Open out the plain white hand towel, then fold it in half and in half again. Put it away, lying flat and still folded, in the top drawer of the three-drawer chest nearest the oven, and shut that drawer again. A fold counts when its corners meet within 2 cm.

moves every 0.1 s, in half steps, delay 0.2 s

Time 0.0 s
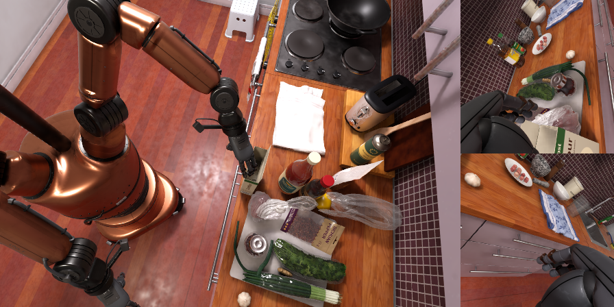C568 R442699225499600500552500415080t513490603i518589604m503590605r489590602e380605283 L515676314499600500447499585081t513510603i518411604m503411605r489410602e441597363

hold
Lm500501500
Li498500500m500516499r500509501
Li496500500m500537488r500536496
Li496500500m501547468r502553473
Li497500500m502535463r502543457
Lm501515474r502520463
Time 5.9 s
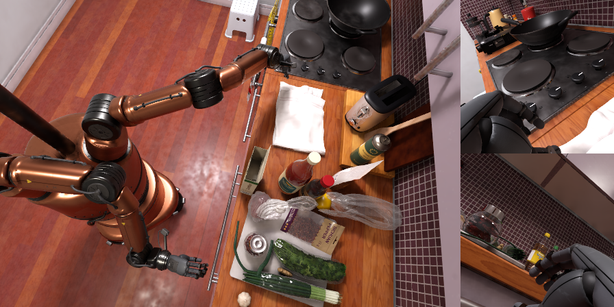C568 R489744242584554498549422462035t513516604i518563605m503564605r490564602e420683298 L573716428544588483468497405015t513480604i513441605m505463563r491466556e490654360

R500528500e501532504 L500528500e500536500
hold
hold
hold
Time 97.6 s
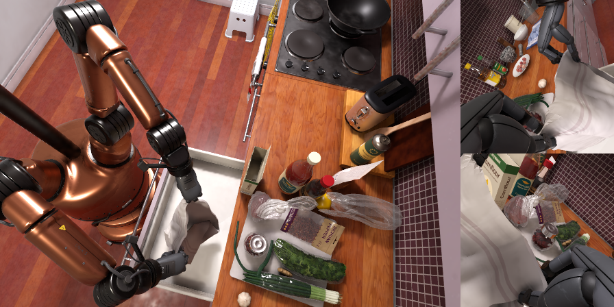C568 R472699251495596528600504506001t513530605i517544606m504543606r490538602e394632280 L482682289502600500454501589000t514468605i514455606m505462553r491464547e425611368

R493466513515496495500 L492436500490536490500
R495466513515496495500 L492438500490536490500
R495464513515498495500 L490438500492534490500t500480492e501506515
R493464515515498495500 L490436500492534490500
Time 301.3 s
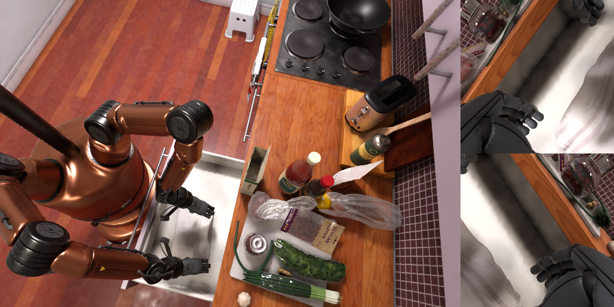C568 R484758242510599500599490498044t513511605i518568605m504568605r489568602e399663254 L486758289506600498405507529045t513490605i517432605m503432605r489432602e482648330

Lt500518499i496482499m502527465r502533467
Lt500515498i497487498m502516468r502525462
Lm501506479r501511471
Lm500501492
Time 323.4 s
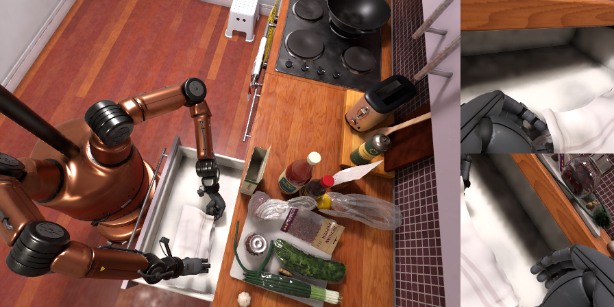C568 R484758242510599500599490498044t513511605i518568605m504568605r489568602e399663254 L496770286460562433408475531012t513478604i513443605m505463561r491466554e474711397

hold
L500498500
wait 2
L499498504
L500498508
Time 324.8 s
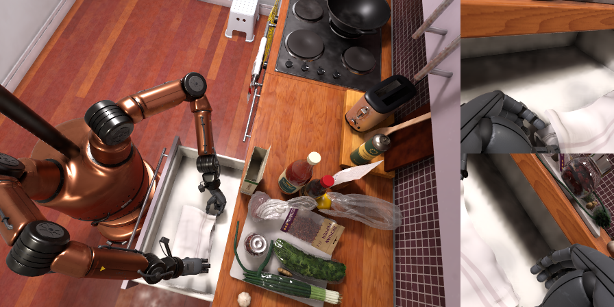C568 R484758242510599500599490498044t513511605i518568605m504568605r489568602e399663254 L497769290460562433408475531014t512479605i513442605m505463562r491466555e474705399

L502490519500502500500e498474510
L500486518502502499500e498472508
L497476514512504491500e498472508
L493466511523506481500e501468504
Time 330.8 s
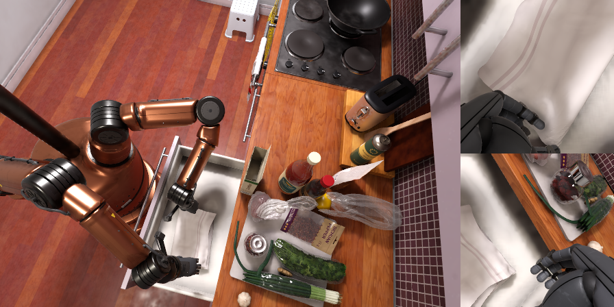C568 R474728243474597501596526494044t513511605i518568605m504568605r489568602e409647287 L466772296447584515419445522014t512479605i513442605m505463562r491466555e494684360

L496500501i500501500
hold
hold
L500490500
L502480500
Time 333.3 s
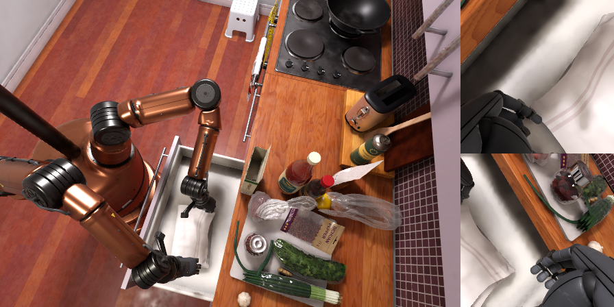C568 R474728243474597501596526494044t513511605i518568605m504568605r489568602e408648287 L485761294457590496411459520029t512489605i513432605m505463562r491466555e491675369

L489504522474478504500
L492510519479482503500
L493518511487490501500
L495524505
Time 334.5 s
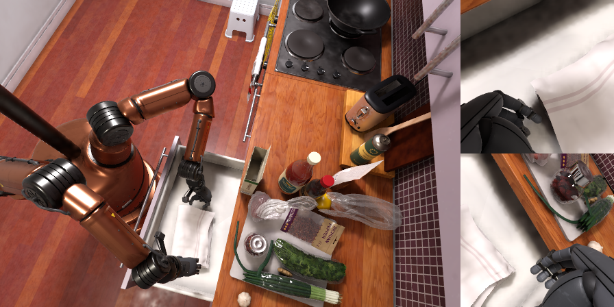C568 R474728243474597501596526494044t513511605i518568605m504568605r489568602e408648287 L481769299458585467409459511030t512490605i513432605m505463562r491466555e484689388

hold
L499502498
L499506496
L497510493
L496510493
L496508491
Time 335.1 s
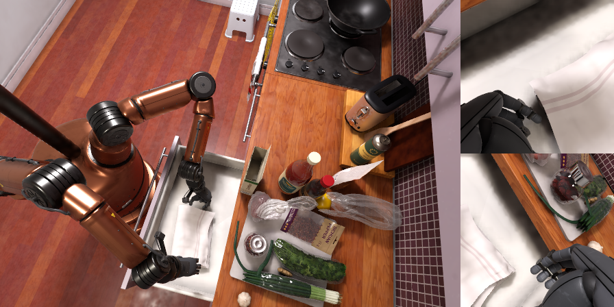C568 R474728243474597501596526494044t513511605i518568605m504568605r489568602e408648287 L481770298458585467409459511030t512490605i513432605m505463562r491466555e485690387

L496506489
L497504487500498498500
L496502489499498496500
L495506495497500487500
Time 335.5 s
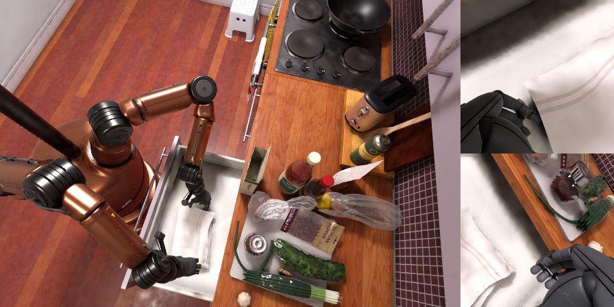C568 R474728243474597501596526494044t513511605i518568605m504568605r489568602e408648287 L481772297458585467409459511030t512490605i513432605m505463562r491466555e485692386

L494508501494502480500
L493510503494500474500
L493510503494500472500
L494506501493500476500
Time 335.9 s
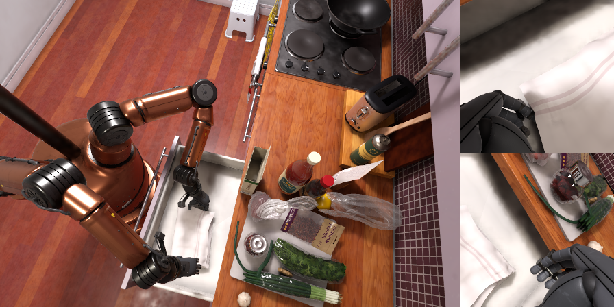C568 R474728243474597501596526494044t513511605i518568605m504568605r489568602e408648287 L480773295466587465406468512030t512490605i513432605m505463562r491466555e485697385

L496504501494500480500
L498502500
hold
L500500500
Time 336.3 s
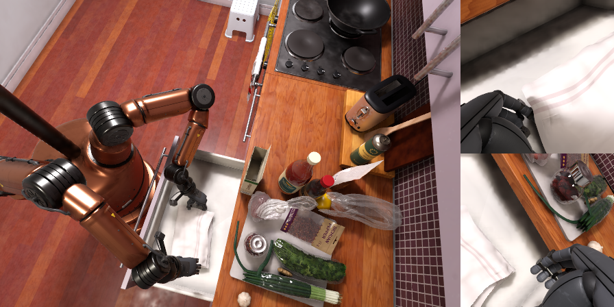C568 R474728243474597501596526494044t513511605i518568605m504568605r489568602e408648287 L479775295482590461402486513030t512490605i513432605m505463562r491466555e482706387

hold
hold
L500502500501500502500
L502502500501500506500
L502502500501500504500
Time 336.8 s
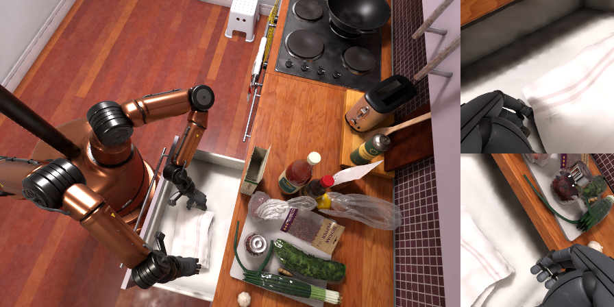C568 R474728243474597501596526494044t513511605i518568605m504568605r489568602e408648287 L479775295483591461402487513030t512490605i513432605m505463562r491466555e482706387

L500502500
Li499499500
hold
Lt500505500i499493500
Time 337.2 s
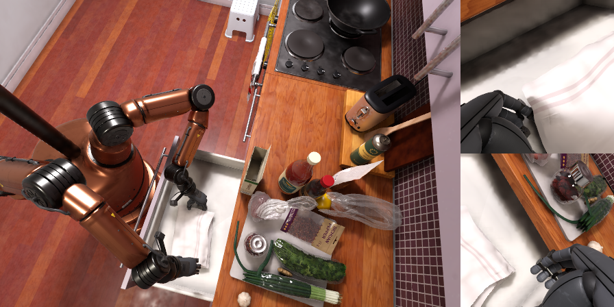C568 R474728243474597501596526494044t513511605i518568605m504568605r489568602e408648287 L480776295481590462402485513030t512490605i513432605m505463562r491466555e483706387

L496500501t500509500i499487500
L494500501i500485499
L494502501i500487499
L494502501i500491498
L493502503
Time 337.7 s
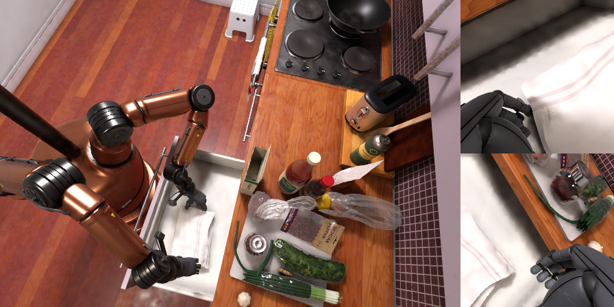C568 R474728243474597501596526494044t513511605i518568605m504568605r489568602e408648287 L479775295481590462402485513043t512498605i513421605m505463562r491466555e483706387

L493500503t501496500i500504500
L494500501t501490500i500513502m500500498r500499498
Lt500484500i500519502m500500497r500500497
Lt500489500i500514501
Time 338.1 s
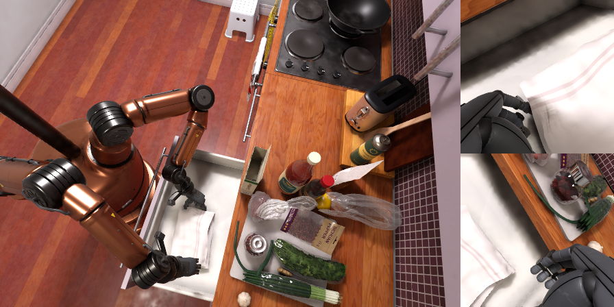C568 R474728243474597501596526494044t513511605i518568605m504568605r489568602e408648287 L477775295481590462402485513044t513497605i513418605m505463562r491466555e482706387

Lt500495500i500506500m500500497r500500498
Lt500498499i500503499r500500498
Lt500497499i500503499m500500497r500500498
Lr500499498
Lm500500499r500499500
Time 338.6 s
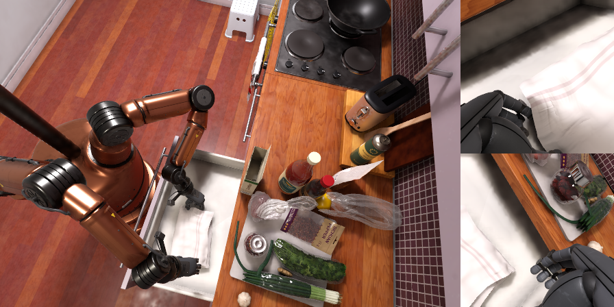C568 R474728243474597501596526494044t513511605i518568605m504568605r489568602e408648287 L477775295481590462402484513023t513484604i513434606m505463558r491466551e482707387

Lm500500502r500500501
Lt498508501i499501500r500500502
Lt498512501
Lt498512500
Lt498509500
Lt499507500
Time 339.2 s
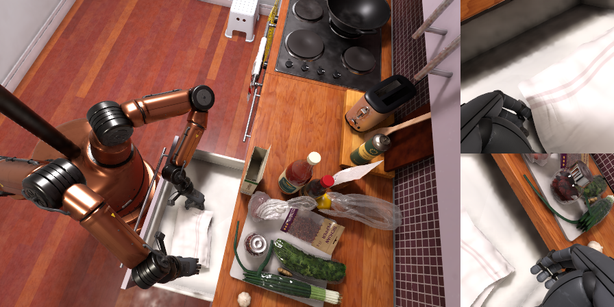C568 R474728243474597501596526494044t513511605i518568605m504568605r489568602e408648287 L477775295481590462402484513029t512491605i513436605m505463558r491465552e482707387

Lt499505500
Lt499504500
hold
hold
hold
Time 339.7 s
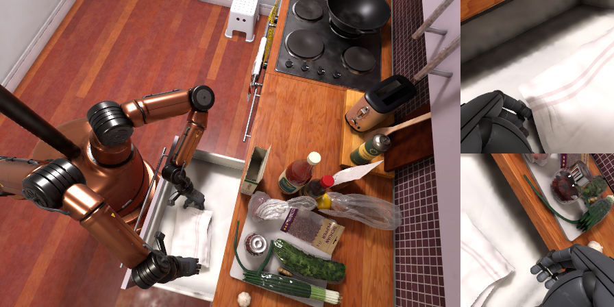C568 R474728243474597501596526494044t513511605i518568605m504568605r489568602e408648287 L477775295481590462402484513038t510501605i513436605m505463558r491465552e482707387

hold
Lt499503500i502495500
hold
Lt499504499i502495500
Lt499503499i502495500
Li503495500
Lt500502500
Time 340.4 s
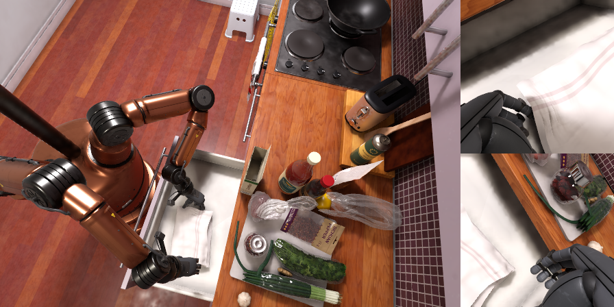C568 R474728243474597501596526494044t513511605i518568605m504568605r489568602e408648287 L477775295481590462402484513044t509504605i514432605m505463558r491465552e482707387

hold
hold
hold
L500496502
L499492504
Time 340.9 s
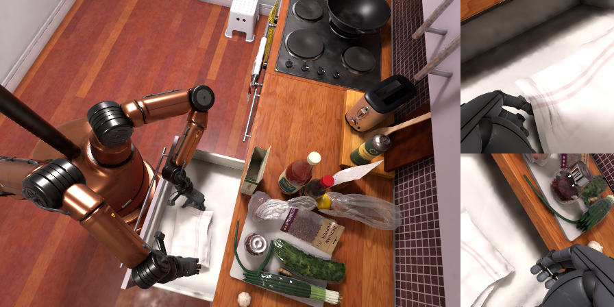C568 R474728243474597501596526494044t513511605i518568605m504568605r489568602e408648287 L477775295481590462402484513049t508507604i517427605m505463558r491465552e482707387

L502490511502502500500
L503486515506504499500
L505474513513508499500
L508460510517512498500
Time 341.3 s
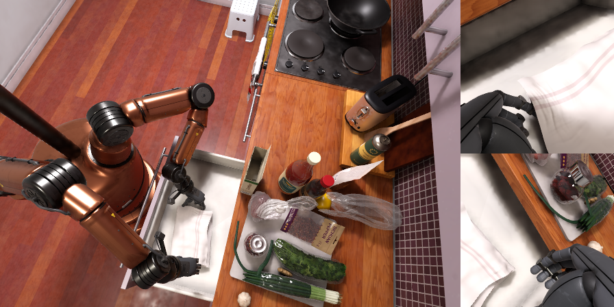C568 R474728243474597501596526494044t513511605i518568605m504568605r489568602e408648287 L477774297480591463402484513049t508507604i517427605m505463558r491465552e482705388

L511448505521514499500
L512440501523514497500
L520428492523516497500
L526416484523516497500
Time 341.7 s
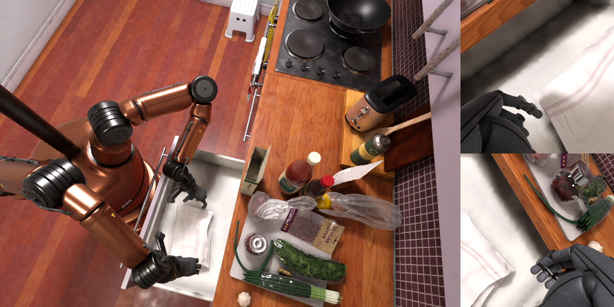C568 R474728243474597501596526494044t513511605i518568605m504568605r489568602e408648287 L479765299479595478403483520049t509507604i517427605m505463558r491465552e486691385

L530410478523516497500
L526412477523516499500e487402458
L521424482521512499500e486428470
L515440487515510499500
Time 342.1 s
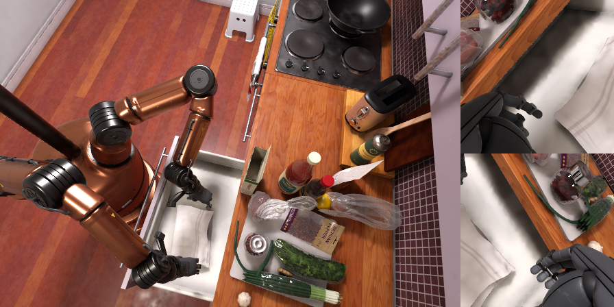C568 R474728243474597501596526494044t513511605i518568605m504568605r489568602e408648287 L485747296480598497406481528049t509507604i517427605m505463558r491465552e487668376

L510468494508506500500
hold
L500500500
hold
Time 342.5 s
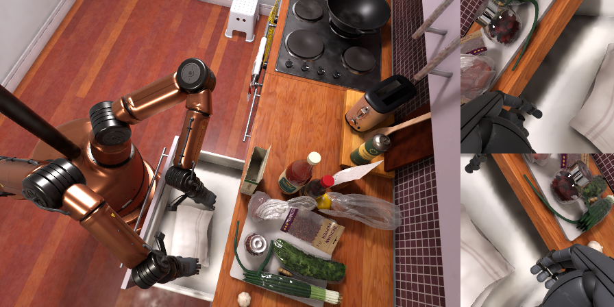C568 R474728243474597501596526494044t513511605i518568605m504568605r489568602e408648287 L488737294480598507408479533049t509507604i517427605m505463558r491465552e484656371

L500504502
L499520506495494497500
L495540513489488495500
L492560519485484493500
L489572522482482490500
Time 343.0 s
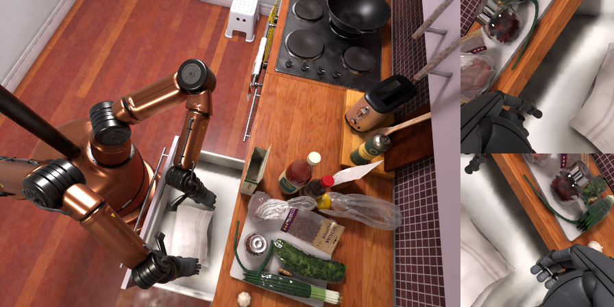C568 R474728243474597501596526494044t513511605i518568605m504568605r489568602e408648287 L488738295481598506407480531049t509507604i517427605m505463558r491465552e485657371

L487578522479482491500e516592528
L489578520481482492500e512602527
L493566513487488493500
L494554507495494497500
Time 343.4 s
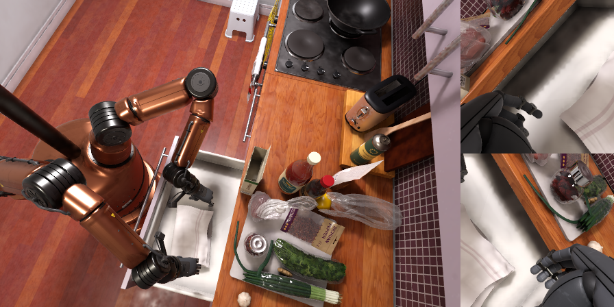C568 R474728243474597501596526494044t513511605i518568605m504568605r489568602e408648287 L486753299487599491403489521049t509507604i517427605m505463558r491465552e488672375

L500548502
L500542498
L499530494
L496516489
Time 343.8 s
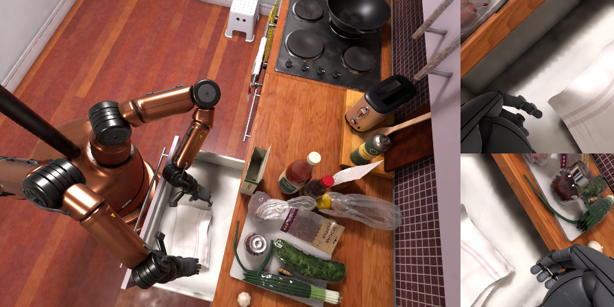C568 R474728243474597501596526494044t513511605i518568605m504568605r489568602e408648287 L485765300491598485401493515049t509507604i517427605m505463558r491465552e489687377

L493506484
L494502482
L496500483
L496498483
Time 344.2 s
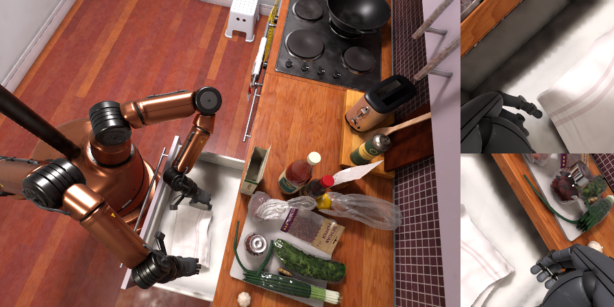C568 R474728243474597501596526494044t513511605i518568605m504568605r489568602e408648287 L485771298491598485401493515049t509507604i517427605m505463558r491465552e490692374

L495498485
L496498489
hold
L499500498
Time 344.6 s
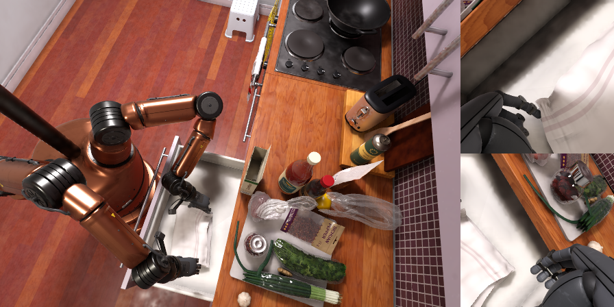C568 R474728243474597501596526494044t513511605i518568605m504568605r489568602e408648287 L484771294491598485401493515049t509507604i517427605m505463558r491465552e491693371

hold
L500500500
hold
L494498501
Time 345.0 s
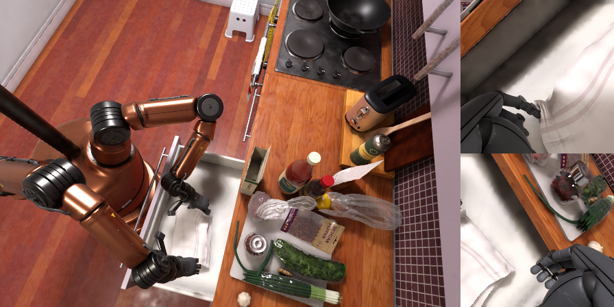C568 R474728243474597501596526494044t513511605i518568605m504568605r489568602e408648287 L483771293491598485401493515049t509507604i517427605m505463558r491465552e492694370

L488498499
L490504498499500496500
L494508499498502491500
L496510501496502491500
L498510501496500491500
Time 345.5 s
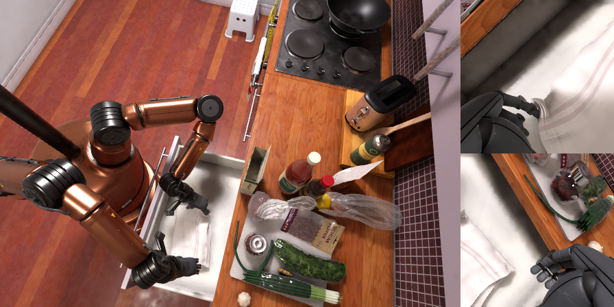C568 R474728243474597501596526494044t513511605i518568605m504568605r489568602e408648287 L482771293491598485401494515049t509507604i517427605m505463558r491465552e492695369

L498512500498500489500
L498512500498502491500
hold
L498502501500500498500
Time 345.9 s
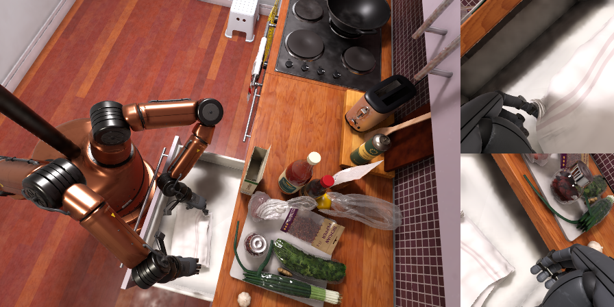C568 R474728243474597501596526494044t513511605i518568605m504568605r489568602e408648287 L482774293499598483401502516049t509507604i517427605m505463558r491465552e491699368

hold
L500500500
Li500496500
Li500500501
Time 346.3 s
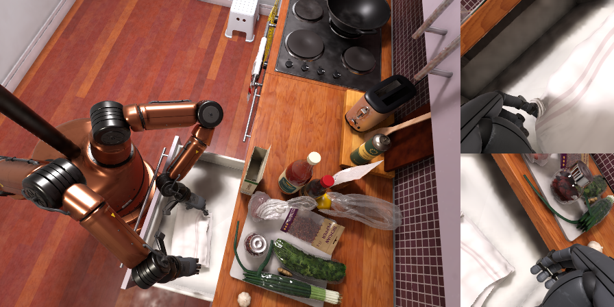C568 R474728243474597501596526494044t513511605i518568605m504568605r489568602e408648287 L481775293501598482402504517050t509507604i517427605m505463558r491465552e491700368

hold
Li500500501
Li500498500
Li500497500
Li500497500
hold
Li500497500
hold
Li500497500
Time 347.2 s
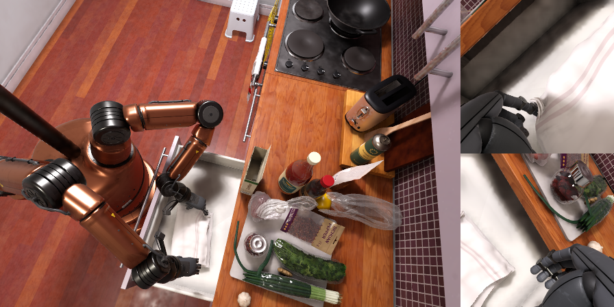C568 R474728243474597501596526494044t513511605i518568605m504568605r489568602e408648287 L482775293501598482402504517052t509507604i517421606m505463558r491465552e491700368

Li500497499
Li500496499
hold
Li500499500
hold
L500498500500500502500i500499500
L500494500501500504500
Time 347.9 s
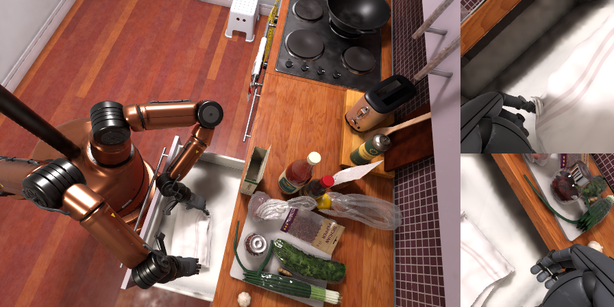C568 R474728243474597501596526494044t513511605i518568605m504568605r489568602e408648287 L482775293501598482402504517054t509507604i517417606m505463558r491465552e491700368

L500488500503500507500
L500486500502500511500i500498500
L500486500502500511500
L496486501502500511500i500498499
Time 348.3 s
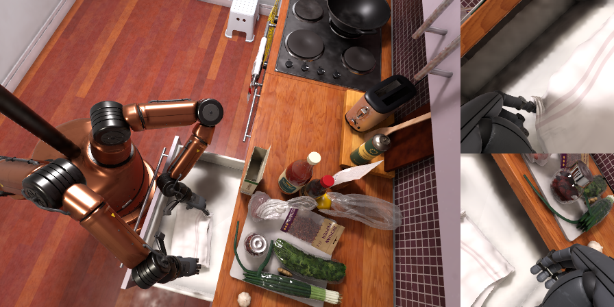C568 R474728243474597501596526494044t513511605i518568605m504568605r489568602e408648287 L481773293497599483401500517055t509507604i518416606m505463558r491465552e492698368

L490488500502500509500i500496499
L487492501502500509500i500497499
L487494501503500507500i500501500
L489496502503500505500i500501500
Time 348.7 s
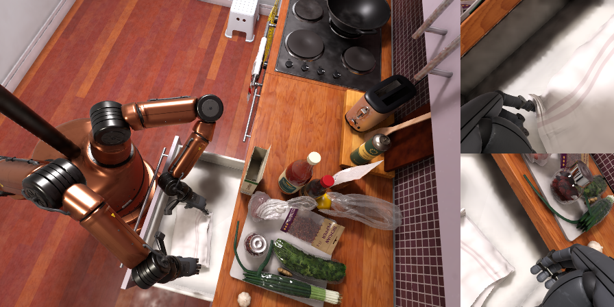C568 R474728243474597501596526494044t513511605i518568605m504568605r489568602e408648287 L480771293490598484402493517057t509507604i518412605m505463558r491465552e492694369

L492496500501500504500i500501500
Li500502501
hold
Li500501501
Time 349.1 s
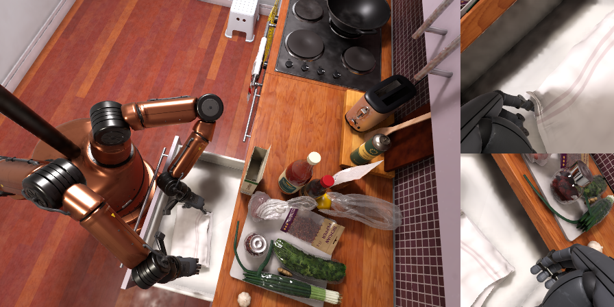C568 R474728243474597501596526494044t513511605i518568605m504568605r489568602e408648287 L478770294486598486402489516056t509507604i518413605m505463558r491465552e492693369

L500500500i500497499
hold
L500500500
L500504500
L500508500
